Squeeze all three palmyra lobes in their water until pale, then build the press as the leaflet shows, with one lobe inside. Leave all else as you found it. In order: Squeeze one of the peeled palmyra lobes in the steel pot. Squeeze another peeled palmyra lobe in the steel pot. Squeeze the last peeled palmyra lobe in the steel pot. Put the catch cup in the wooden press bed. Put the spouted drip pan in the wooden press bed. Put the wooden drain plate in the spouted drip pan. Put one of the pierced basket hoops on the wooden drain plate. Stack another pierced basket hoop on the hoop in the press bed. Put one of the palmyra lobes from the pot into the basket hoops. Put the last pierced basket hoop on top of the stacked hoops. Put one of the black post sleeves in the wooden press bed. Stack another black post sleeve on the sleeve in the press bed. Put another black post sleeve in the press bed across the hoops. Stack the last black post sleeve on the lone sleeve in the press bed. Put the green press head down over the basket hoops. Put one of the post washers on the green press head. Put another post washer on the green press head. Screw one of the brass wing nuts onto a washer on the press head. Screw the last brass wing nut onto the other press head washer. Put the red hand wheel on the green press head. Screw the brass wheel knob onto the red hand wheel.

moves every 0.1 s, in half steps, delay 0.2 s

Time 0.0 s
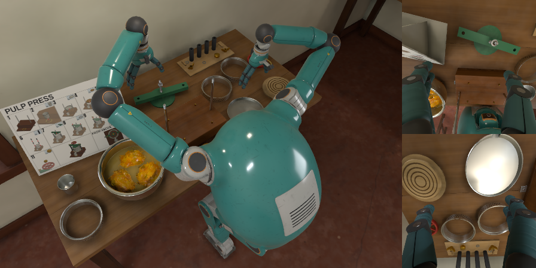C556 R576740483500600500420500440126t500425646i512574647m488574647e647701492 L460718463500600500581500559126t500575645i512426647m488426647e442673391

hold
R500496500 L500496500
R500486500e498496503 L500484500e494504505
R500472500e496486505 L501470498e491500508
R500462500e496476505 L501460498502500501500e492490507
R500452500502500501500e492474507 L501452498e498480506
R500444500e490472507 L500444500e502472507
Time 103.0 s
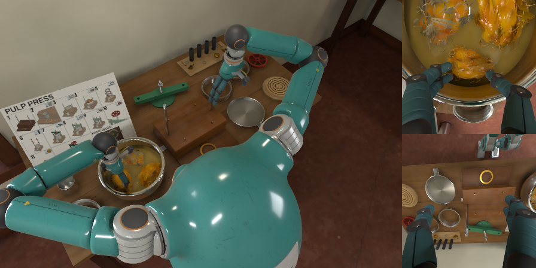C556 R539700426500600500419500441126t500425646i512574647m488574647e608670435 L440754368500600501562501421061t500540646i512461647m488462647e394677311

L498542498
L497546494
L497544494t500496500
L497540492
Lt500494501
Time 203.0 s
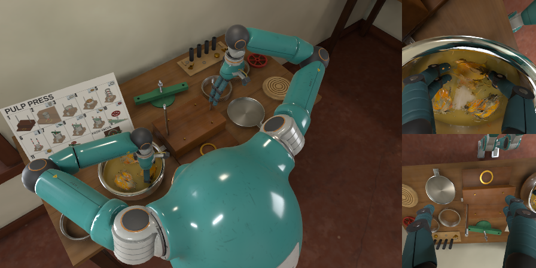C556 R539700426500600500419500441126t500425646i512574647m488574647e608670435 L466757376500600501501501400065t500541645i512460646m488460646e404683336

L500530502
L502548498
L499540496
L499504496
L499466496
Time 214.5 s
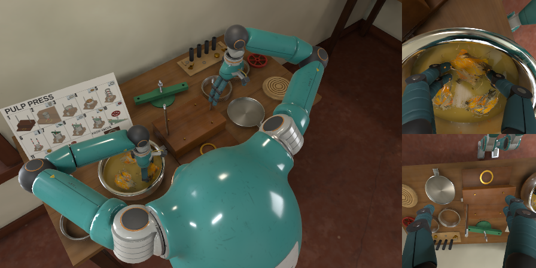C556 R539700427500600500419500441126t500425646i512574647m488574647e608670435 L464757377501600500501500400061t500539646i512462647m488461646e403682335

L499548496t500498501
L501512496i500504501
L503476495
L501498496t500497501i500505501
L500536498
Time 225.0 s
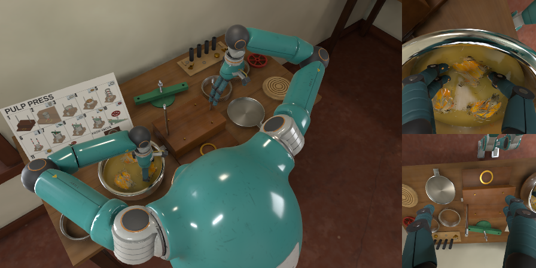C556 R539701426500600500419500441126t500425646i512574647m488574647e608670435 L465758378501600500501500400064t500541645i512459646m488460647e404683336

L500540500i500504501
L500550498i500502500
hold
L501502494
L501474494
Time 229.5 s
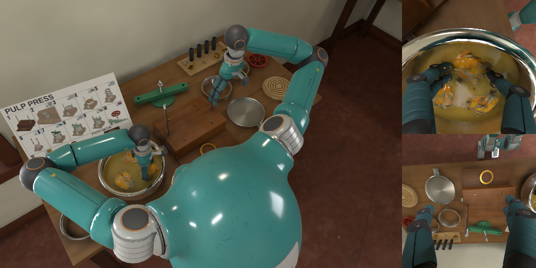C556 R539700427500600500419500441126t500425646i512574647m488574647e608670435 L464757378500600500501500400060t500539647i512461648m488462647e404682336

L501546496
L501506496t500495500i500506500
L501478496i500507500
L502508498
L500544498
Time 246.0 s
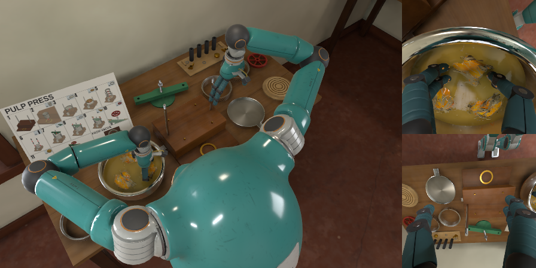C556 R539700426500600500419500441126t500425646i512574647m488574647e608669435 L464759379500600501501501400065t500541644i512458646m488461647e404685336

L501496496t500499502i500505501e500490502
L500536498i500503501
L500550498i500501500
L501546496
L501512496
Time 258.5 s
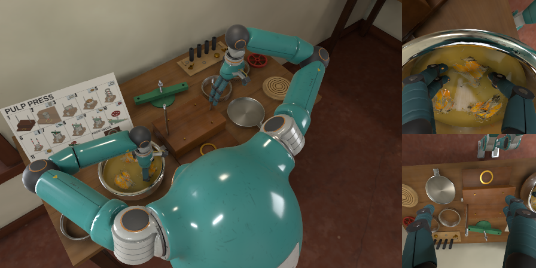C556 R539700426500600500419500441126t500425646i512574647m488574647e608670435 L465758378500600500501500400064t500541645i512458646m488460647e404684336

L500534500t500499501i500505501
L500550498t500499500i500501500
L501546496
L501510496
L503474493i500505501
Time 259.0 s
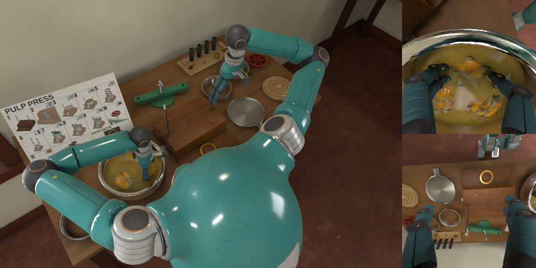C556 R539700426500600500419500441126t500425646i512574647m488574647e608669434 L465759378500600501501501400065t500541645i512458646m488460647e405685336

L502496498
L500534500i500504501
L500550498i500501501
L501546496
L501510494
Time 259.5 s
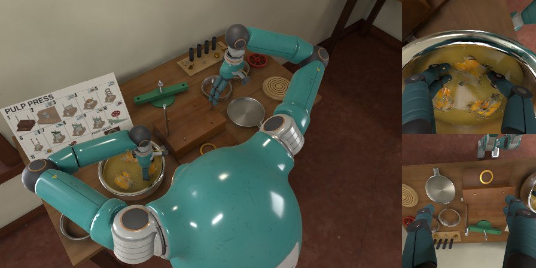C556 R539700426500600500419500441126t500425646i512574647m488574647e608669434 L465759378500600501501501400064t500540645i512459646m488461647e404685336

L501474494t500499502i500505501
L502496498
L500536500i500504500e505514503
L500550498i500502500
L501546496
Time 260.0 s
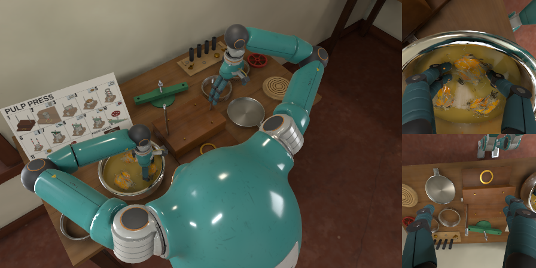C556 R539700426500600500419500441126t500425646i512574647m488574647e608669435 L465758378500600500501500400063t500541646i512460647m488461647e404684336

L501510496
L501474494
L501496496i500505501
L502536500t500499501
L500550498i500501500
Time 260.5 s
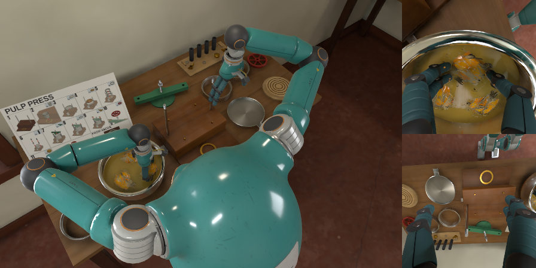C556 R539700427500600500419500441126t500425646i512574647m488574647e608670435 L465757378500600500501500400062t500540646i512461647m488461647e404683336

L501546496t500499500
L501510496
L503470495i500505501
L502454498
L502452500t500500501
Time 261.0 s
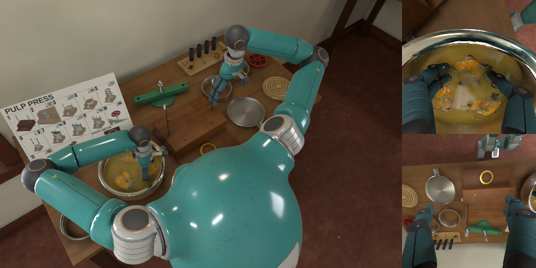C556 R539701427501600499419500441126t500425646i512574647m488574647e608670435 L465756378500600499501499400062t500540645i512460646m488461647e404683336

L500470500i500499500
L500490500
hold
hold
Lt500500499
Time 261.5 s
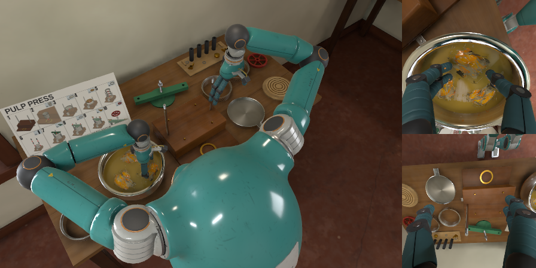C556 R539700427500600500419500441126t500425646i512574647m488574647e608669435 L465750378500600500501500400061t500540646i512462647m488461647e404679336

hold
L500504500
L500520498
L500538498
L500546498
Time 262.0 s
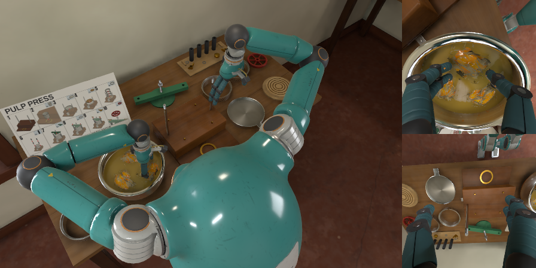C556 R539700427500600500419500441126t500425646i512574647m488574647e608669435 L465751378500600500501500400061t500540645i512461647m488461647e404680336

L500544500
L500540500
L500544498t500500501
L499540496
Li500503501
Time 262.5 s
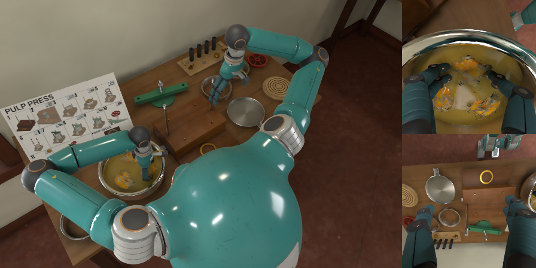C556 R539700426500600500419500441126t500425646i512574647m488574647e608669435 L465758378500600501501501400065t500541644i512459646m488461647e404684336

Lt500498502
Li500504502
L501534494i500505502
L501538494t500497502
L501534494
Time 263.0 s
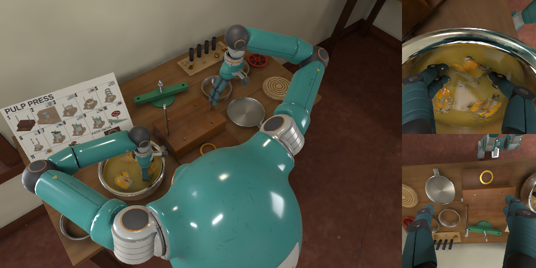C556 R539700426500600500419500441126t500425646i512574647m488574647e608670435 L465759378500600500501500400066t500542644i512458646m488461646e404685336

L503500493t500496503i500506502
L503474493t500495503
L502502498i500506502
L498540500i500505501e504516501
L500552498t500499499i500502500
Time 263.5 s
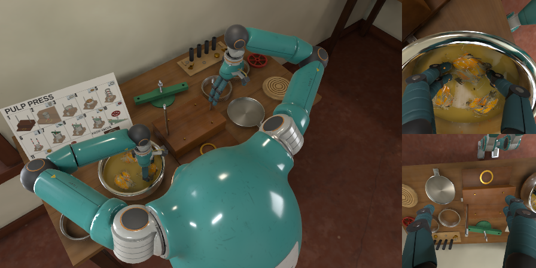C556 R539700427500600500419500441126t500425646i512574647m488574647e608670435 L465756378500600500501500400060t500539647i512462648m488461647e404684336

L499546496t500499499
L501510494i500504500
L501476494
L499502496
L500540500
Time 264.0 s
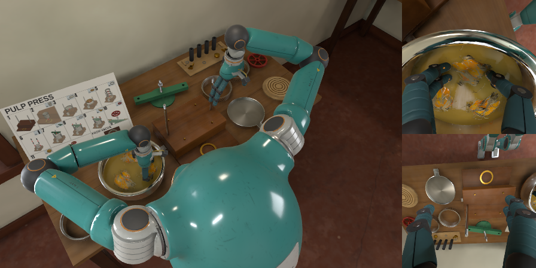C556 R539701427500600499419500441126t500425646i512574647m488574647e608670435 L465756378500600499501499400061t500539646i512461647m488461647e404683336

L502552498t500501500i500500499
L501544496i500502500
L501508494
L501474494
L502500498
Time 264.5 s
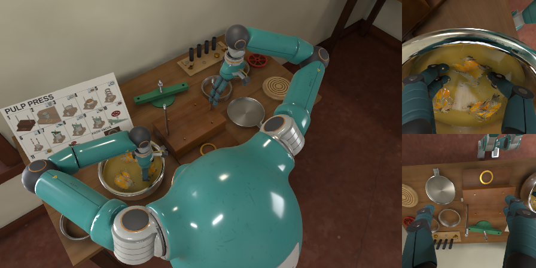C556 R539700426500600500419500441126t500425646i512574647m488574647e608670435 L465758378500600500501500400062t500539644i512460646m488461647e404684336

L500538500t500501501
L500552498i500500501
L501544496i500502501
L503506493t500499501
L503474493
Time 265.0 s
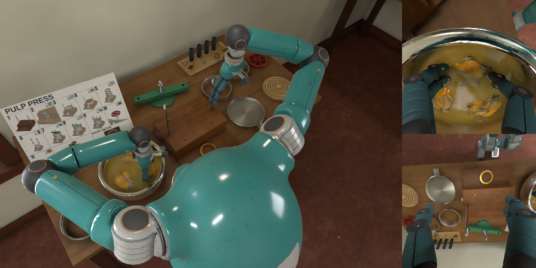C556 R539700426500600500419500441126t500425646i512574647m488574647e608669435 L464759378500600501501501400065t500541645i512459646m488461646e404684336

L502502498i500504501
L500538500
L500550498i500501500
L501544496
L501506494t500498501i500504501
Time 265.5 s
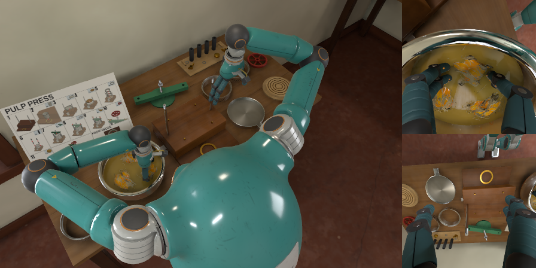C556 R539700426500600500419500441126t500425646i512574647m488574647e608669435 L465759378500600501501501400065t500542645i512459646m488461647e404685336

L503474493
L502500498i500505501e500494500
L500538500t500499501i500504500e504514501
L500550498t500500501i500502500
L501544496t500499501
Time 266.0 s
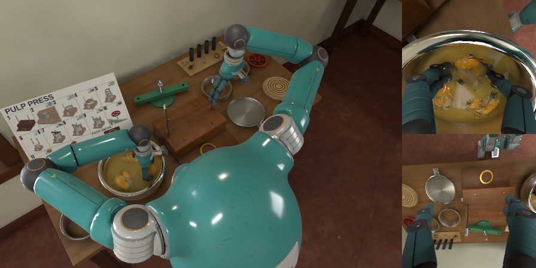C556 R539700426500600500419500441126t500425646i512574647m488574647e608669435 L465758378500600500501500400063t500540645i512460647m488461647e404683336

L501506494
L501474494i500505501
L502502498
L500538500i500504500
L500550498i500501500
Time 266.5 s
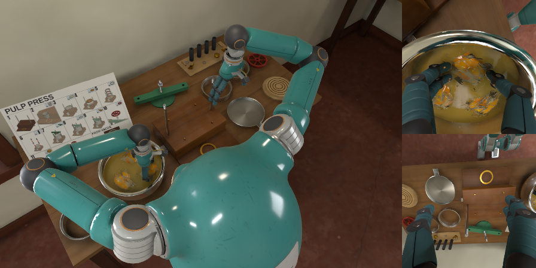C556 R539700427500600500419500441126t500425646i512574647m488574647e608670435 L465757378500600500501500400061t500540646i512461647m488461647e404683336

L501544496
L501506494
L503474493i500504501
L502500498i500505501
L500538500
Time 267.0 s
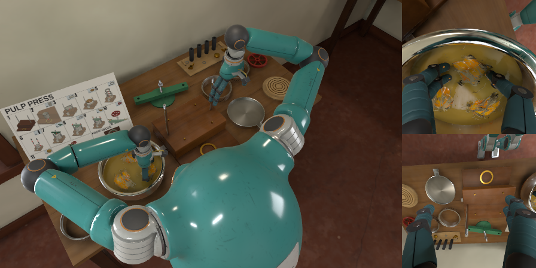C556 R539701427500600499419500441126t500425646i512574647m488574647e608670435 L465756377500600499501499400062t500540646i512460646m488461647e404683336

L500552498i500501500
L501544496
L501506494
L501474494i500505501
L502500498
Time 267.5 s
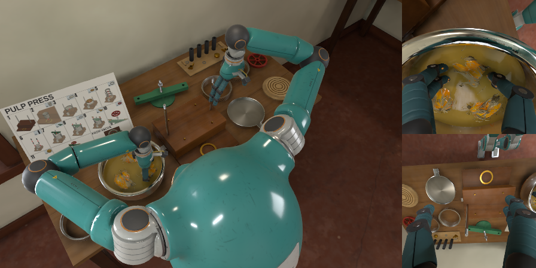C556 R539700426500600500419500441126t500425646i512574647m488574647e608670435 L465758378500600500501500400063t500540645i512459646m488460647e404684336

L500538500i500504501
L500550498i500501500
L501544496i500502501
L503506493t500500501
L503474493i500505501
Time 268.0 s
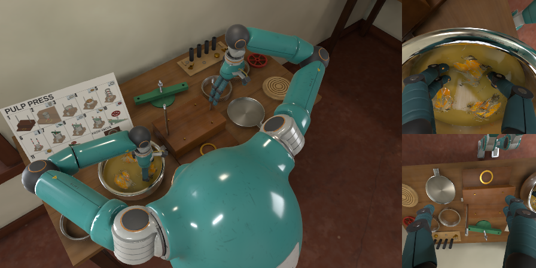C556 R539700426500600500419500441126t500425646i512574647m488574647e608669434 L464759378500600501501501400064t500541645i512458646m488460646e404685336

L502502498i500505501
L500538500t500500501
L500550498t500499500i500501500
L501544494i500503500
L503506493e500496502
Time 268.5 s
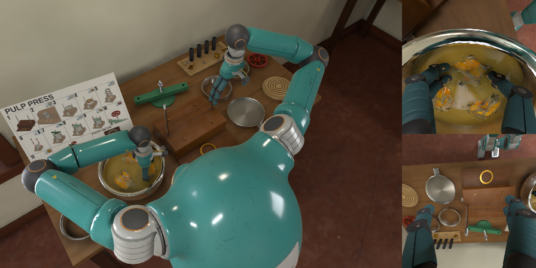C556 R539700426500600500419500441126t500425646i512574647m488574647e608669435 L465759378500600501501501400065t500542645i512459646m488461647e404685336

L503474495
L502500498t500498502i500505501
L500538500
L500550498t500499501i500501501
L501544496
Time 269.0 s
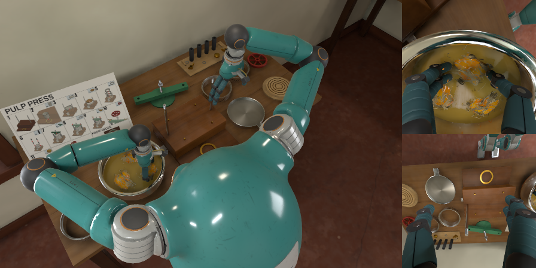C556 R539700426500600500419500441126t500425646i512574647m488574647e608669435 L465758378500600500501500400063t500540645i512460646m488461647e404684336

L501506494t500499501
L503474493i500505501
L502502498
L500538500
L500550498i500502500
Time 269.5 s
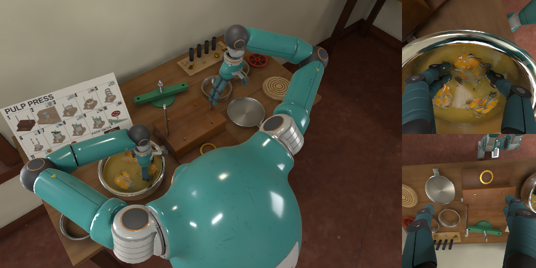C556 R539700427500600500419500441126t500425646i512574647m488574647e608670435 L465757378500600500501500400062t500540646i512461647m488461647e404683336

L501544496i500503500
L501506494t500499501
L501474494i500505501
L502500498
L500538500i500504501
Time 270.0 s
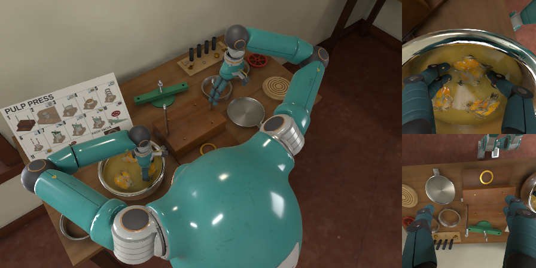C556 R539701427500600499419500441126t500425646i512574647m488574647e608670435 L465756377500600499501499400062t500540645i512460646m488461647e404683336

L500550498i500501500
L501544496
L503506493
L503466493i500505501
L502454498
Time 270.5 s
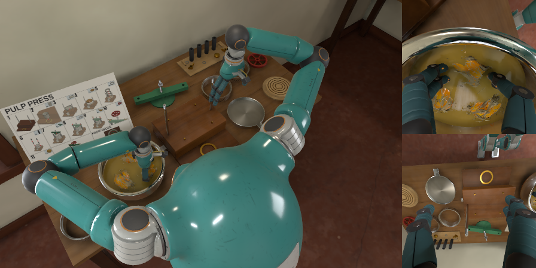C556 R539700426500600500419500441126t500425646i512574647m488574647e608670435 L465758378500600500501500400064t500540645i512459646m488460647e404684336

L500454500
L502474500i500499500
L502492500
hold
hold
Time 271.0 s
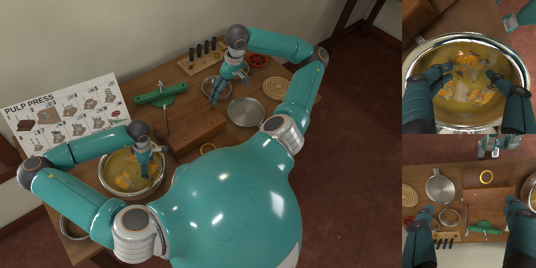C556 R539700426500600500419500441126t500425646i512574647m488574647e608669435 L465750377500600500501500400061t500540646i512462647m488461647e404679335

hold
hold
hold
hold
hold
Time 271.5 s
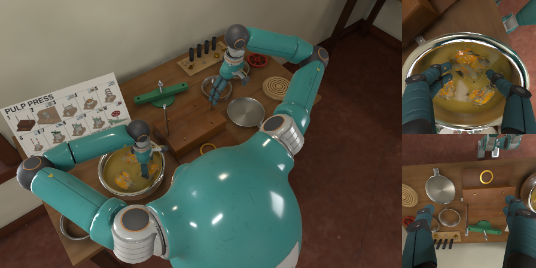C556 R539700426500600500419500441126t500425646i512574647m488574647e608669435 L465750377500600500501500400061t500540646i512462647m488461647e404679335

hold
hold
hold
L498520500
L498538498e500516502
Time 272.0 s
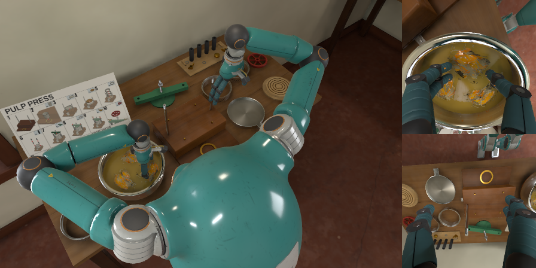C556 R539700426500600500419500441126t500425646i512574647m488574647e608669435 L465750377500600500501500400061t500540646i512462647m488461647e404679335

L498546498e502520502
L498542500
L500538500
L500544498
L499540496
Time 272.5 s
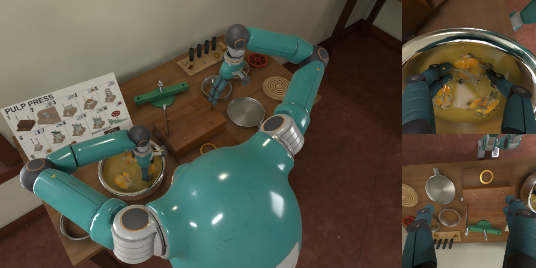C556 R539700426500600500419500441126t500425646i512574647m488574647e608669435 L464758378500600500501500400063t500541645i512460646m488461647e404683336

hold
Li500503502
Li500504502
Lt500497501
L501536496i500505502
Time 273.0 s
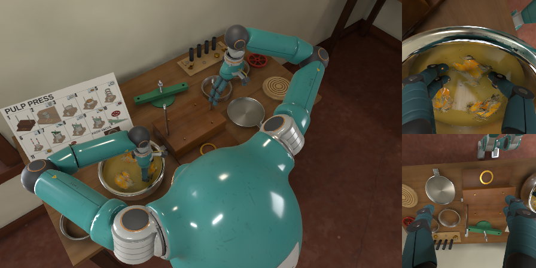C556 R539700426500600500419500441126t500425646i512574647m488574647e608670435 L464759378500600500501500400065t500542645i512458646m488461646e404684336

L501532496
L503500493t500496502i500506502
L503474493
L502500498i500506501
L500540500
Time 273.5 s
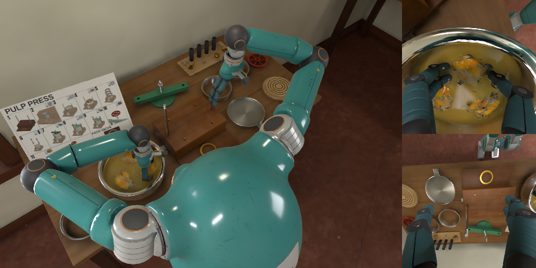C556 R539700427500600500419500441126t500425646i512574647m488574647e608670435 L465756377500600499501499400062t500540646i512460647m488461647e404682336

L500552498t500500499i500501500
L499544494i500502500
L501508494
L501474494t500500502
L502500498
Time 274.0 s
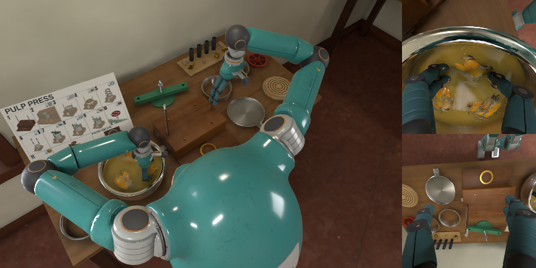C556 R539700426500600500419500441126t500425646i512574647m488574647e608670435 L464758378500600500501500400062t500539644i512459646m488461647e404683335

L500538500
L500552498i500500499
L501544496i500501500
L503506493t500500501
L503474493
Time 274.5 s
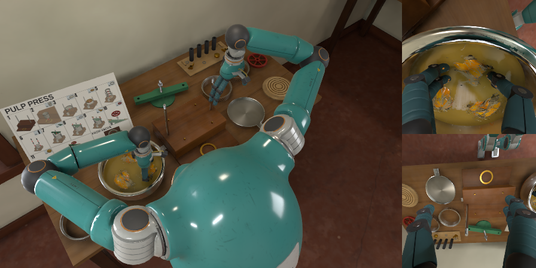C556 R539700426500600500419500441126t500425646i512574647m488574647e608669434 L464759378500600500501500400064t500540645i512459645m488461647e404684335

L502500498i500503501
L500538500
L500550498i500501500
L501542496
L501506496t500498501
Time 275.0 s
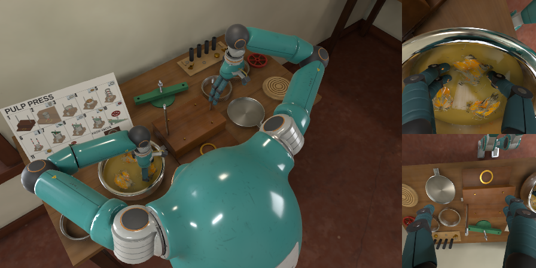C556 R539700426500600500419500441126t500425646i512574647m488574647e608669435 L464759378500600501501501400065t500542645i512459646m488461647e404685335

L503472495i500504502
L502500498i500505502e500492500
L500538498i500503501e504514501
L500550498i500501500
L499544496
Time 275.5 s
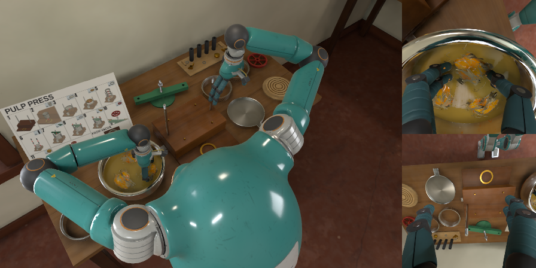C556 R539700426500600500419500441126t500425646i512574647m488574647e608669435 L464758378500600500501500400063t500540645i512460647m488461647e404683336

L501506494i500504500
L503474493i500505501
L502500498i500505501
L500536500
L500550498i500501500
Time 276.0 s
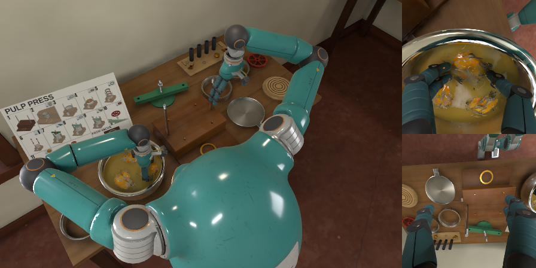C556 R539700427500600500419500441126t500425646i512574647m488574647e608670435 L464757378500600500501500400062t500540646i512461647m488461647e404683336

L501544496t500500501
L501506494
L501472494i500504501
L502500498i500505501
L500538500
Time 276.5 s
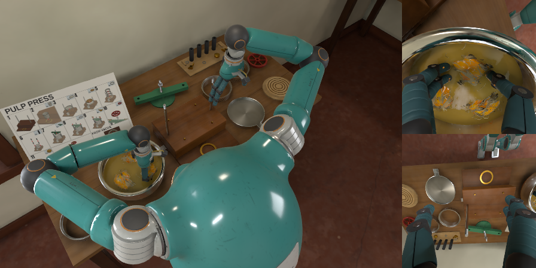C556 R539701427500600499419500441126t500425646i512574647m488574647e608670435 L464756377500600499501499400063t500540646i512460646m488461647e404683336

L500550498i500501500
L501542496
L503506493t500499501
L503474493i500504501
L502500498i500504501
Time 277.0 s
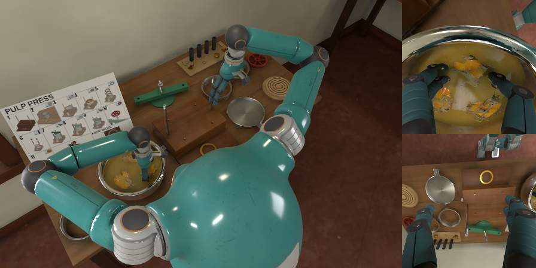C556 R539700426500600500419500441126t500425646i512574647m488574647e608670435 L464758378500600500501500400064t500540645i512459646m488460647e404684336

L500536500i500504501
L500550498i500501500
L501544496
L503504493
L503472493i500504501
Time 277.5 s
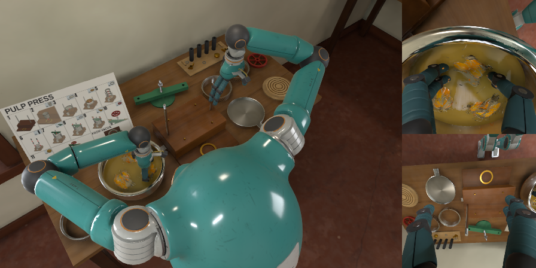C556 R539700426500600500419500441126t500425646i512574647m488574647e608669434 L464759378500600501501501400065t500541645i512458646m488460646e404685335

L502500498i500505501
L500536500t500499501
L500550498t500499500i500501501
L501544496t500499500
L501504496
